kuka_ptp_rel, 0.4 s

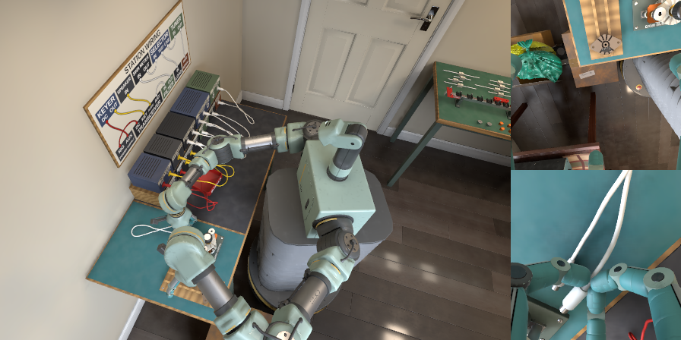R joints 76 5 -77 70 113 -119 -154, 559 9 30, 0 0 -100, -24 -97 0, 2, tips 0 -14 132, 2 2 132, -9 5 131. L joints 120 49 -93 98 -118 136 -89, 458 283 310, 0 0 -100, 0 -100 0, 142, tips 0 82 147, 71 -41 147, -71 -41 147. Torso joints 264. Base. Camera 353 513 1190, -7 -56 -83, -100 5 5

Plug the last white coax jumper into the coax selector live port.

R: PTP_REL {A1 0.11, A2 0.12, A3 -0.04, A4 0.32, A5 0.23, A6 -0.12, A7 0.28}
R: GRIP(0.0)
